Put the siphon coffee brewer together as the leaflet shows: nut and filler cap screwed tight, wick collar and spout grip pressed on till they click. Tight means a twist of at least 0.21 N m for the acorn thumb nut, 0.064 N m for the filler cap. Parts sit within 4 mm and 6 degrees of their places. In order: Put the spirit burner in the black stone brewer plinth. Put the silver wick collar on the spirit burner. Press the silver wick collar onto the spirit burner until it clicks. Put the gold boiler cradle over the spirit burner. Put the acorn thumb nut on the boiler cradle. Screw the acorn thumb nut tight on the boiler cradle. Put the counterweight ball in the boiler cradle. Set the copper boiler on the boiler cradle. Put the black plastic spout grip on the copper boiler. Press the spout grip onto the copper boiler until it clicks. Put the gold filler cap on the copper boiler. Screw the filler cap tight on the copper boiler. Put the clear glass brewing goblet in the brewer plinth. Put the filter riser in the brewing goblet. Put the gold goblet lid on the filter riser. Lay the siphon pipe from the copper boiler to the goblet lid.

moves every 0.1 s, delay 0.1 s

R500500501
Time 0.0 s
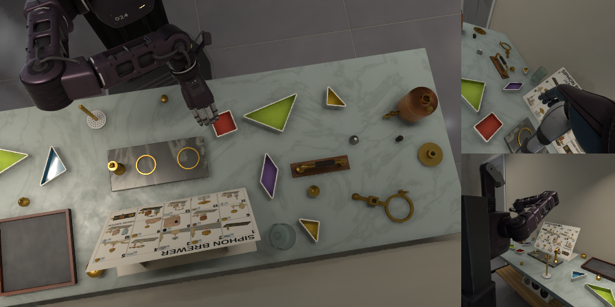C579 R489747330500600500549500413081t513490603i518589604m503590605r489590602l476588586e416693323

hold
Ri501500500r500491501l500498501
Rm501500500r500464495l502480506
Ri502500500m502500500r502446473l505455497
Rr502456456l506448473
Rl503467461
Rl502489470
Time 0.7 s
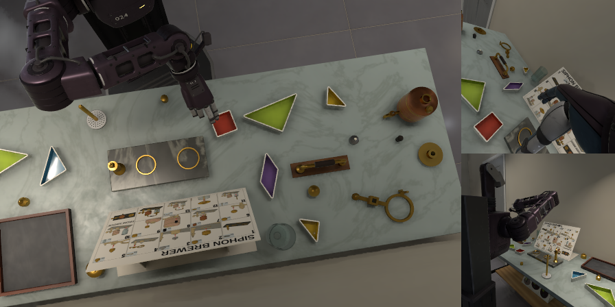C579 R489747330500600500549500413081t513490603i520589604m505590605r491536578l481543583e416693323

Rl500500486
Rr500501496l501500495
Rl500501497 B503496500
Rr500501497 B512486499
B522473499
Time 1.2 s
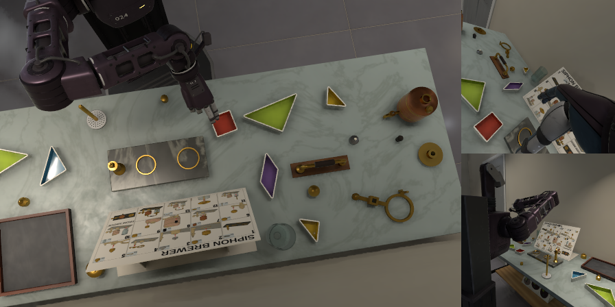C579 R489747330500600500549500413081t513489603i520589604m505590605r491534557l482532551e416693322

B529464499
R498501494 B530463499
B526468498
B517478499
hold
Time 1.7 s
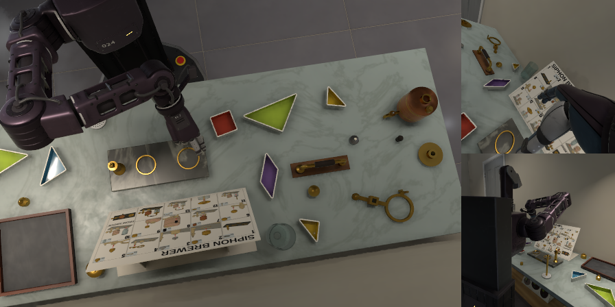C579 R480747308500600501548500413081t513489603i520589604m505590605r491534556l482533550e407693303

hold
hold
hold
hold
hold
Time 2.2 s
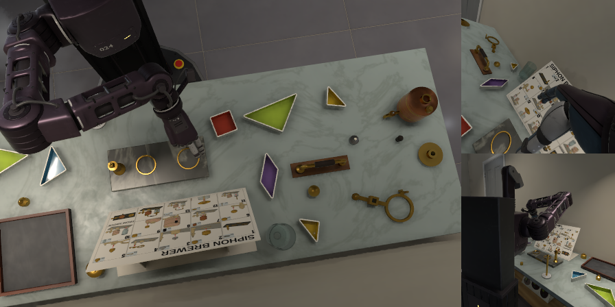C579 R480747308500600500549500413081t513489603i520589604m505590605r491534556l482533550e406693300

hold
hold
R494498494t500508501i500492501m500492500e491495501
R486496485500499500500t500512501m500488500e480489502
R477494474500498500500t500508501m500489500e467484503
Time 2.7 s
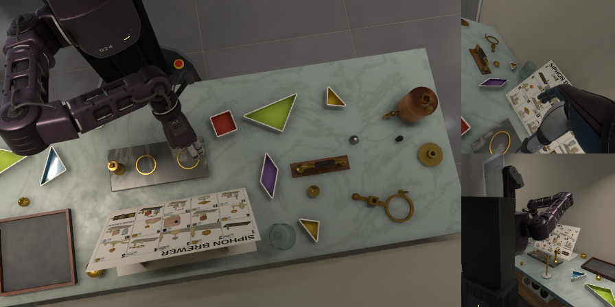C579 R479747306500600500548500413081t513491604i520587605m505588605r491534556l482533550e405692300

R470494466500498500500t500505500i500495500m500495500e459484504
R465494461500498500500t500505500i500497500m500498500e454494500
R464495459500497500500t501523499i499489501m500491499r500500498l501500499e453507495
R463496458t500509501i500496501m500495500r500500499l501500500e454514494
R463496457499498500500t500496500i501500500m500501500r501500500
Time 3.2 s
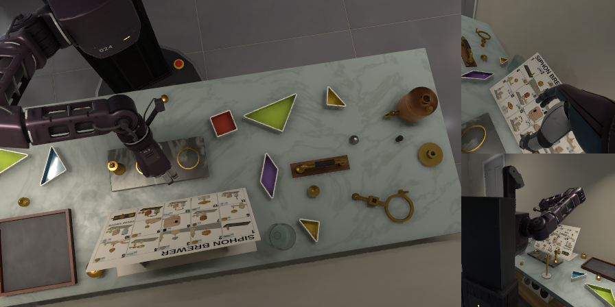C579 R463744288500600501552500415057t513506605i520576606m505576605r491534555l482533550e384688300

R464496458499497500500i501504499r500500501
R464497459
R463497459500498501500
R463497458500497501500
R463497457
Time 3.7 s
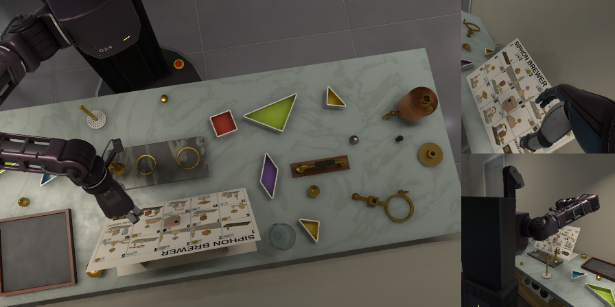C579 R444743265500600500556500417061t513503605i520577605m505576605r492534556l482533550e364698299

R463497458499498500500t500499500
R464497459499497500500
R463497458499497500500e490509501
R464498458499498501500
R464498458499498501500
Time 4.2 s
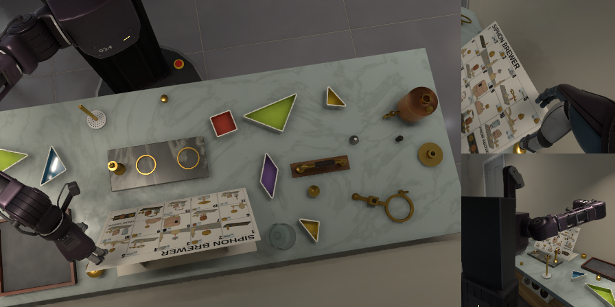C579 R424742243501600501560500420062t513502605i520577605m505576605r492534556l482533550e355705300

R466499461499497501500
R469502465
R480512477499499500500
R490524488
R496538496e495513499
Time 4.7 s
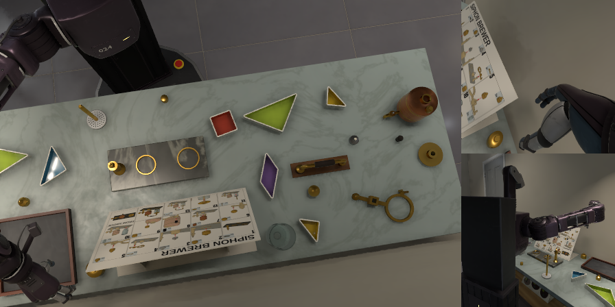C579 R407743223500600500563500422062t513502605i520577605m505576605r492534556l482533550e358710297

R499549500
R501556502
R501557502
R501557502
R500556502
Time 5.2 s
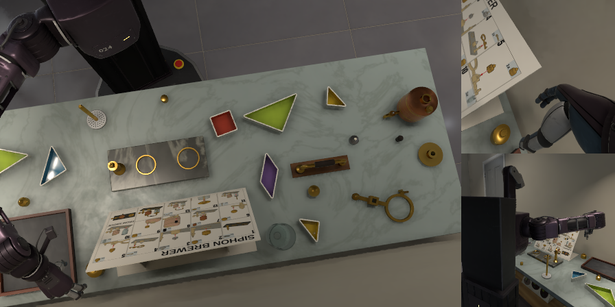C579 R406769222500600500563500422062t513502605i520577605m505576605r492534556l482533550e355720296

R500551501e505521496
R501545501e507518496
R501534502e506514497
R500524502
R500511501
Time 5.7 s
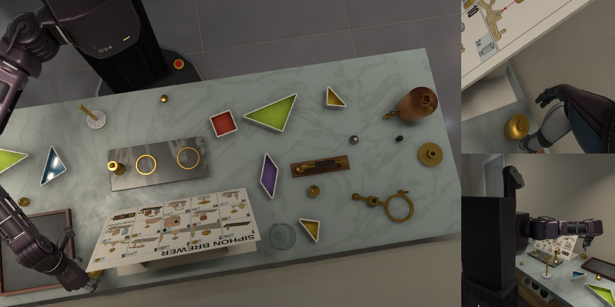C579 R406794222500600500563500422062t513502605i520577605m505576605r492534556l482533550e358730294

R501503501
hold
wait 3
R501498502
R501498503
hold
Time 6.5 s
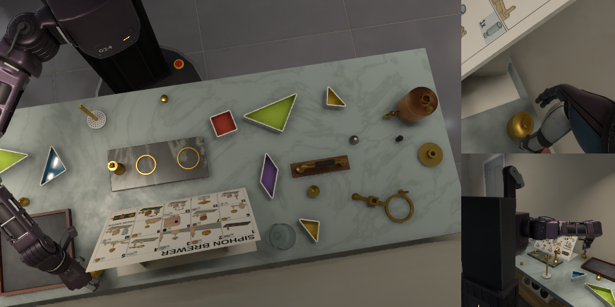C579 R406797222500600500563500422062t513502605i520577605m505576605r492534556l482533550e359732294

hold
hold
R500505501
R499512501
R500519501500499500500
R500521501
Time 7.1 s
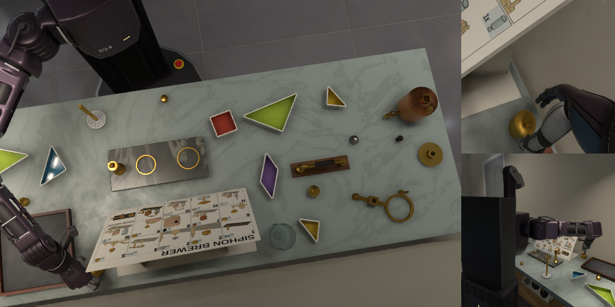C579 R406800222500600500563500422062t513502605i520577605m505576605r492534556l482533550e359733294

R500520501
R500515501
hold
R501502501
hold
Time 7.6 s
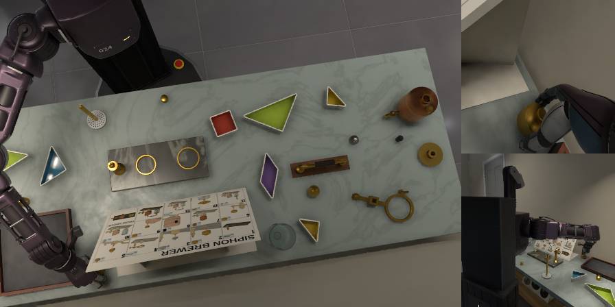C579 R406808222500600500563500423062t513502605i520577605m505576605r492534556l482533550e361738293

R500499502t500511500i500488500m500488500
hold
Rt500510500i500494500m500493500
Rt500498500
Rt500505499i499497499m500497499r500500499
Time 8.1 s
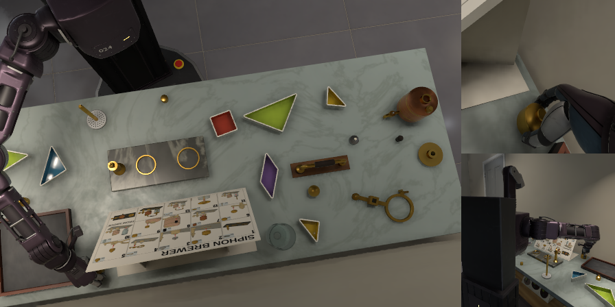C579 R406809222500600500563500423047t513508605i520568605m505568605r492534556l482533550e361738293

Rt501512498i499493499m500494498r500500497l500500498
Rt501518497i499491499m500492498
Rt501517498
R501497501t501518497i499489499m500490498r500500498l501500498
R501494501r500500498
R501489501r500500498l501500498
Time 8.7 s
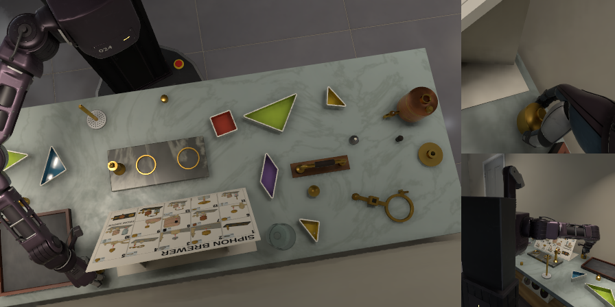C579 R406808222500600500563500423043t513510604i520567605m505566605r492534552l482533547e361738293

R500483502t501519497r500500498l500500498
R500478502
R500476502r500500498l500500498e495485501
R501482501
R501490501
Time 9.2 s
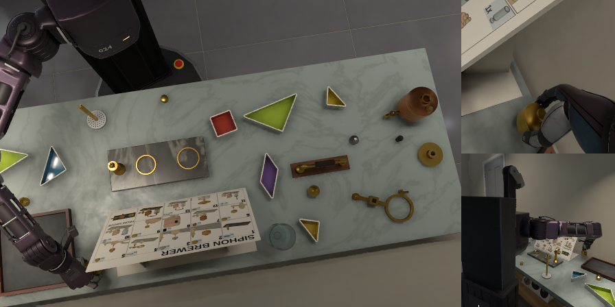C579 R406799222500600500563500423043t513510604i520566605m505566605r492533549l482533545e359733294

hold
Rr500501499l500501499
hold
R501493502
R501484502
R500470501t500519497r500501499l500501499
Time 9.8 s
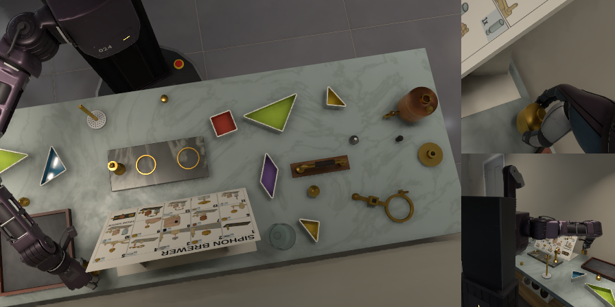C579 R406797222500600500563500423043t513510604i520566605m505566605r492534548l482534543e358731294

R500457502
R500447502
R501443502e497478502
R501442501e500477502
R501442501e502478502
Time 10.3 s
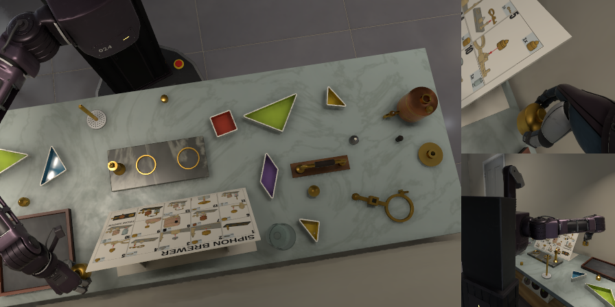C579 R406775222500600500563500423043t512510604i520566605m505566605r492535547l482535542e355722295

R501441501e504476503
R500441502
R501447502
R501455502t502519497r499501500
R505466509500498501500
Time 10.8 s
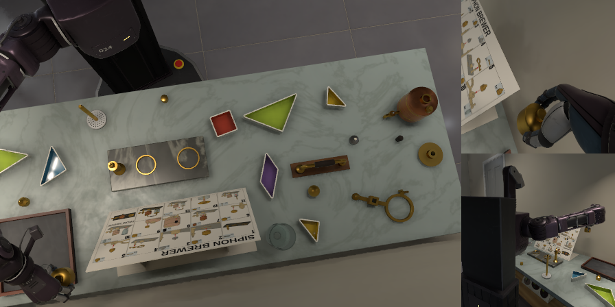C579 R406746222500600500563500423043t512510604i520566605m505566605r492535547l482535542e357711297

R510478522500495500500
R516489535500491500500
R520497546500489500500
R523504552500487500500e478502511
R524509553501486500500e481503510
